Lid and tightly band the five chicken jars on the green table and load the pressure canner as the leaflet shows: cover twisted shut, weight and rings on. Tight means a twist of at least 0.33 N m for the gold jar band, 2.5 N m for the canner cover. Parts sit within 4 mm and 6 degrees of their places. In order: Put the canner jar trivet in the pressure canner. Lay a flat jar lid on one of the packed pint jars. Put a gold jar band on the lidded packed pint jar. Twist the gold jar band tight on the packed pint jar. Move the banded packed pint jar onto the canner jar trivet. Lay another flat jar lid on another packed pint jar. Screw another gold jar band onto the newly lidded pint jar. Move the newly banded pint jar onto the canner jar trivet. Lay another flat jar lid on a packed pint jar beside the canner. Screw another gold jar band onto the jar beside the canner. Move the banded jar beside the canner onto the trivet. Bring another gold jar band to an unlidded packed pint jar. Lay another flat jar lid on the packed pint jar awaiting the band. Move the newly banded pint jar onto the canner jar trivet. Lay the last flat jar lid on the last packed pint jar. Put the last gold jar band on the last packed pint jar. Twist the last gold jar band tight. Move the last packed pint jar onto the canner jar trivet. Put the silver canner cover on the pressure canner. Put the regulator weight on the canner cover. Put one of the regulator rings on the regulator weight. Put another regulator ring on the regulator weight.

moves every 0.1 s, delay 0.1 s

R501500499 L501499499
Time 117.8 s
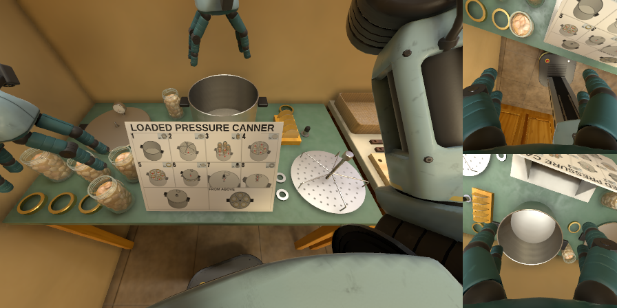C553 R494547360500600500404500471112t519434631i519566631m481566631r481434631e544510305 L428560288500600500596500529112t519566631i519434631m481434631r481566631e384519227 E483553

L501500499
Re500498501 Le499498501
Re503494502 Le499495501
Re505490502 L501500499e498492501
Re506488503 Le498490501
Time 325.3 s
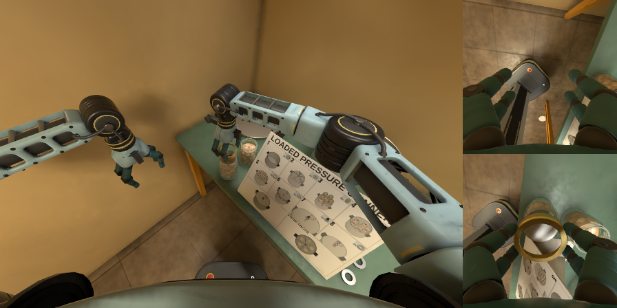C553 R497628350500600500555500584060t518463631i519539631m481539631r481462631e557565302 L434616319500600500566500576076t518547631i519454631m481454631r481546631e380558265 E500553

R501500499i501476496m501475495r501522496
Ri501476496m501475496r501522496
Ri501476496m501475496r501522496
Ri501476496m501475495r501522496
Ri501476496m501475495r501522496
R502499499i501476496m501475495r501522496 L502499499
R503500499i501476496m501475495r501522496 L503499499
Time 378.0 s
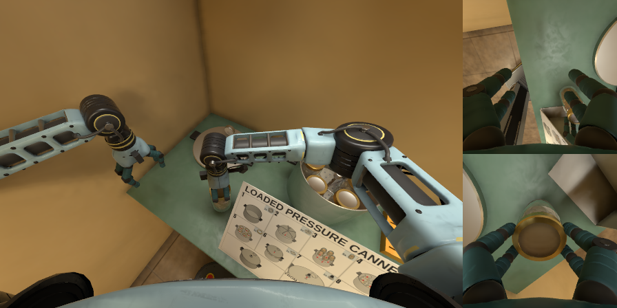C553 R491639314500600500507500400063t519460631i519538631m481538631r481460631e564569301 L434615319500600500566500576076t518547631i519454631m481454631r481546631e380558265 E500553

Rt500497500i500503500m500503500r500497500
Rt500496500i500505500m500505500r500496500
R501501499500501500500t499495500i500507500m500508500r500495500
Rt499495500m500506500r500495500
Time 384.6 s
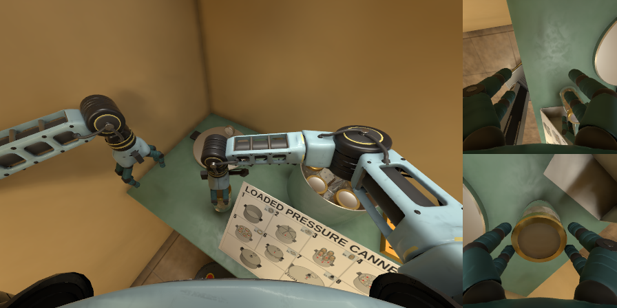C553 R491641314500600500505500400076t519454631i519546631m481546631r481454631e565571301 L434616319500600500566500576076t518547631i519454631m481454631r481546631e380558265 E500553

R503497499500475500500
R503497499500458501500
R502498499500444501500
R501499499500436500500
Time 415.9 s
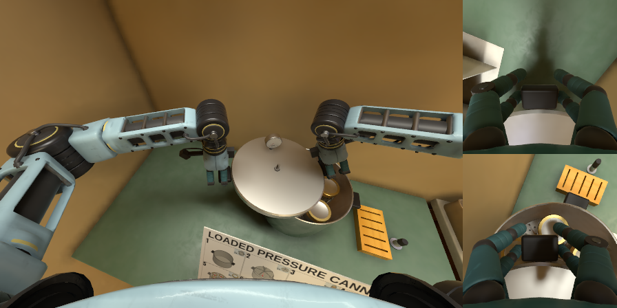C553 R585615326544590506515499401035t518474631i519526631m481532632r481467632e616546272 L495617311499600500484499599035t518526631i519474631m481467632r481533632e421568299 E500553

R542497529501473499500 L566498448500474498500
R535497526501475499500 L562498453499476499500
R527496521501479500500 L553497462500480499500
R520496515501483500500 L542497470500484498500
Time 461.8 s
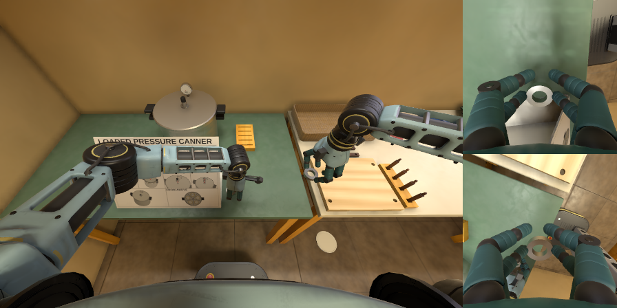C553 R568615317500600500534500406014t519482629i519513628m481525631r481475631e621547264 L505654322501600500482501402017t519519629i519486628m481473631r481526630e435577299 E500553

R492495498 L499424500
R484489498 L499424502
R468482496 L497424506499499501500
R453476495e482484528 L495425512499497501500
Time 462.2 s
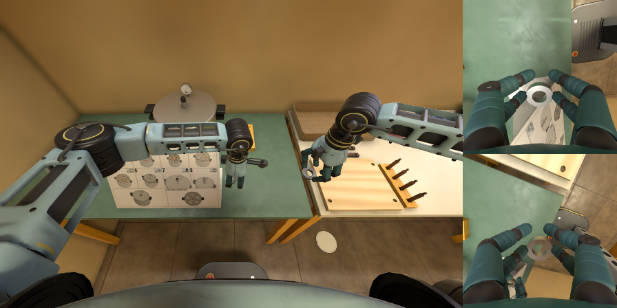C553 R561611317500600500534500406014t519482629i519513628m481525631r481475631e619546267 L505625323501600500483501401017t519519629i519486628m481473631r481526630e431565302 E500553

R442478494e474482536 L493426518500496501500
R439483494e467481539 L491429523500495500500
R448491494e470488533 L490433529500494500500
R462496496 L489440533500493500500
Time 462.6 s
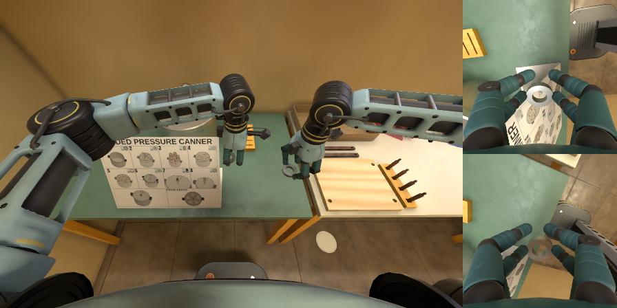C553 R544606316501600500534500406014t519482629i519513628m481525631r481475631e610540279 L503604331501600500488500401017t519519629i519486628m481473631r481526630e431554303 E500553

R478498497 L489455536500492501500
L489473536500492501500
L491491529500494501500
L493502520501496500500
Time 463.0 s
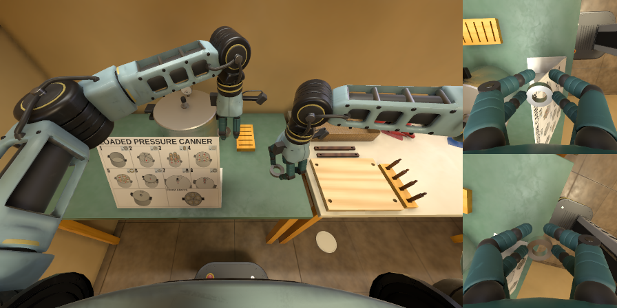C553 R538606315500600500534500406014t519482629i519513628m481525631r481475631e606539282 L499593344500600499497499400017t519519629i519486628m481473631r481526630e434548304 E500553

L495505511501498500500
hold
hold
hold
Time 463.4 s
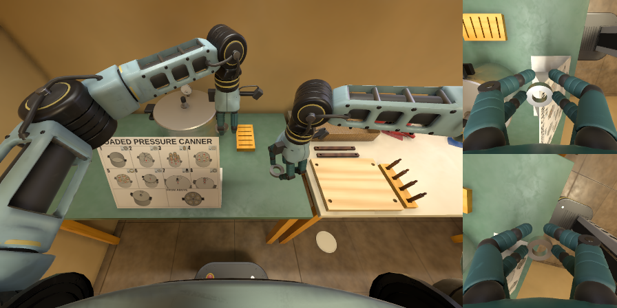C553 R539606315500600500534500406014t519482629i519513628m481525631r481475631e606539282 L498594346500600500499500400017t519519629i519486628m481473631r481526630e435549304 E500553

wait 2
B503502500
B510508500
B518515500
B526522500
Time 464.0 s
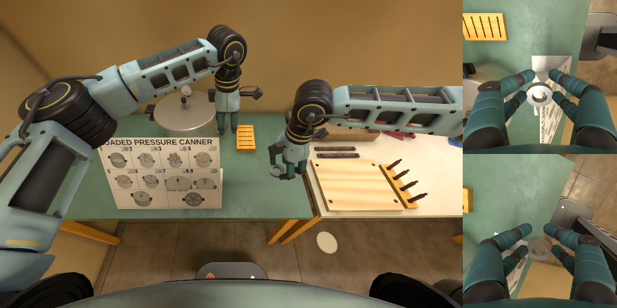C552 R538606316500600501534501406014t519482629i519513628m481525631r481475631e604539285 L498594347500600500499500400017t519519629i519486628m481473631r481526630e433549307 E500553

B534528500
B541533500
B546537501
B549540501
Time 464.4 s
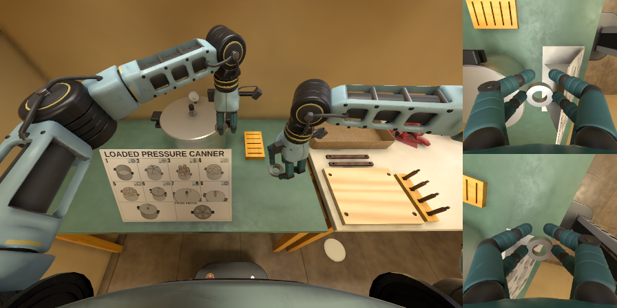C553 R538606316500600500534500406014t519482629i519513628m481525631r481475631e604539285 L498594347500600500499500400017t519519629i519486628m481473631r481526630e433549307 E500553

B550542500
B551542500
B550541500
B547538500
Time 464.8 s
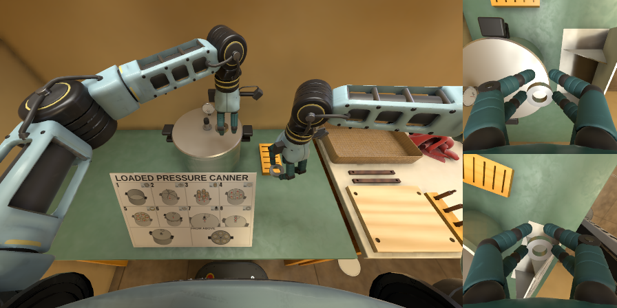C553 R539606315500600500534500406014t519482629i519513628m481525631r481475631e604539285 L498594346500600500499500400017t519519629i519486628m481473631r481526630e433549306 E500553

B542534500
R501499497 L501498497 B536530501
B530525501
B522518500
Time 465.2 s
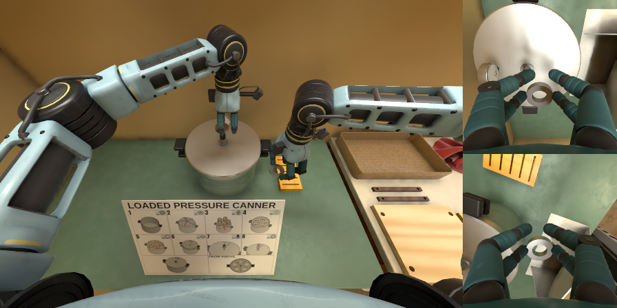C553 R539606314500600500534500406014t519482629i519513628m481525631r481475631e606539282 L498594345500600500499500400017t519519629i519486628m481473631r481526630e434549304 E500553

B513511500
B505504500
hold
hold
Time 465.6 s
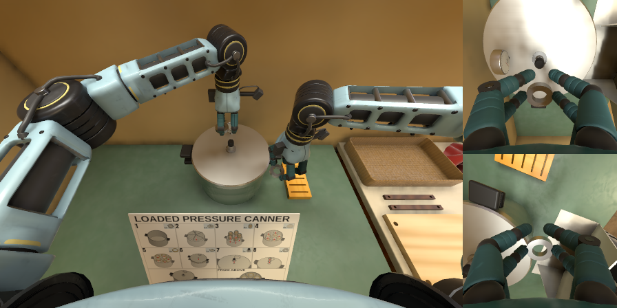C553 R539606314500600500534500406014t519482629i519513628m481525631r481475631e607539281 L498594345500600500499500400017t519519629i519486628m481473631r481526630e435549303 E500553

hold
hold
hold
hold
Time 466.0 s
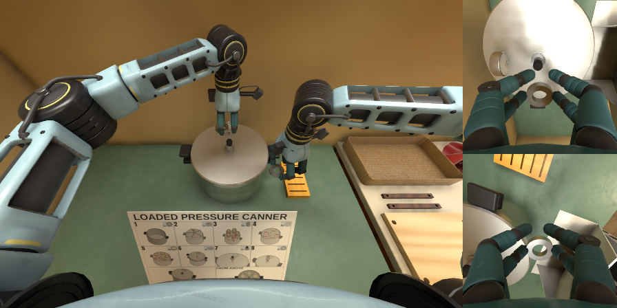C553 R539606315500600500534500406014t519482629i519513628m481525631r481475631e606539282 L498594346500600500499500400017t519519629i519486628m481473631r481526630e435549304 E500553

hold
hold
hold
hold
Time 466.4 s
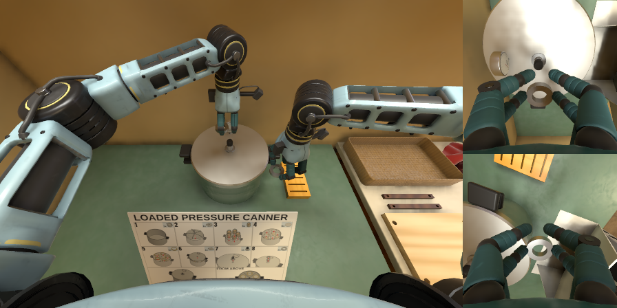C553 R539606315500600500534500406014t519482629i519513628m481525631r481475631e606539282 L498594346500600500499500400017t519519629i519486628m481473631r481526630e435549304 E500553

L499505499
L499511499
L499518499
L499522499
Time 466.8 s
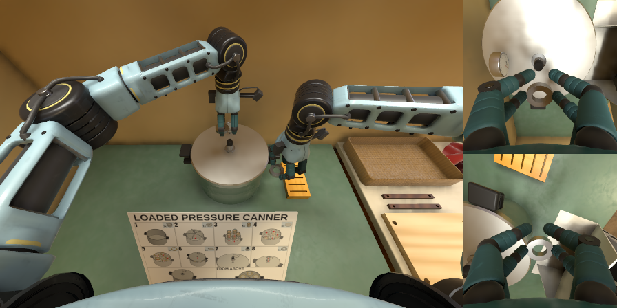C553 R539606315500600500534500406014t519482629i519513628m481525631r481475631e606539282 L498597346500600500499500400017t519519629i519486628m481473631r481526630e435550304 E500553

L499522499
L500519499
L499511499
hold
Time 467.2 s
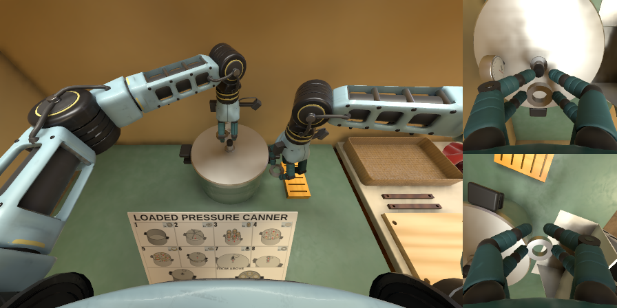C553 R539606315500600500534500406014t519482629i519513628m481525631r481475631e606539282 L498604346500600500499500400017t519519629i519486628m481473631r481526630e435553304 E500553

hold
L499500498
hold
hold
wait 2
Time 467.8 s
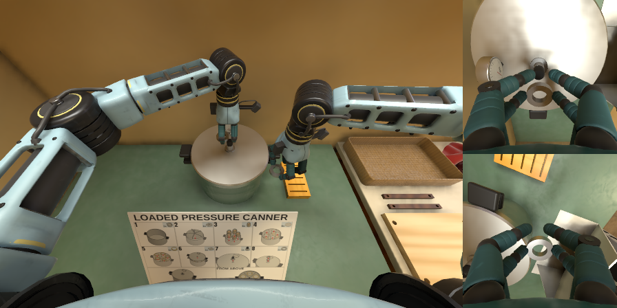C553 R539606315500600500534500406014t519482629i519513628m481525631r481475631e606539282 L498604346500600500499500400017t519519629i519486628m481473631r481526630e434554304 E500553

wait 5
L504499499
L509500500
L514503500
L515507500
L511511500
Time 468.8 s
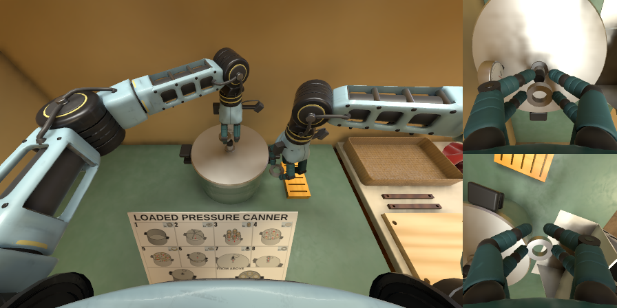C553 R539606315500600500534500406014t519482629i519513628m481525631r481475631e606539282 L502606346500600500499500400017t519519629i519486628m481473631r481526630e439554304 E500553

L506513499
L501512499
L499509499
L499505499
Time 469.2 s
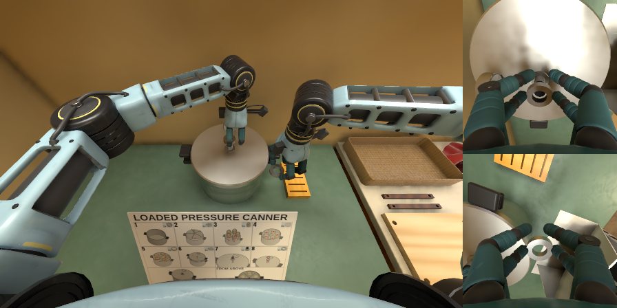C553 R539606315500600500534500406014t519482629i519513628m481525631r481475631e606539282 L504610347500600500499500400017t519519629i519486628m481473631r481526630e440556304 E500553

L499502498
hold
hold
hold
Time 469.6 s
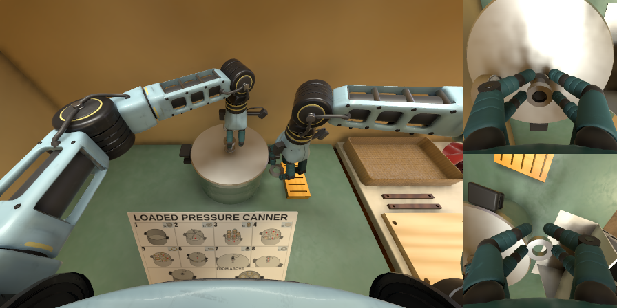C553 R539606315500600500534500406014t519482629i519513628m481525631r481475631e606539282 L504611347500600500499500400017t519519629i519486628m481473631r481526630e440556304 E500553

hold
L499499499
L499500499
L499504499
L499509499
L499515499
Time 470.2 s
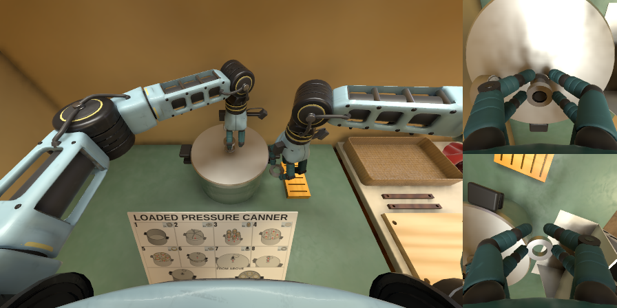C553 R539606315500600500534500406014t519482629i519513628m481525631r481475631e606539282 L504612347500600500499500400017t519519629i519486628m481473631r481526630e440557304 E500553

L499519499
L499518498
L499513498i500499500
L499507499t500503501i500495501m500509498r500492499
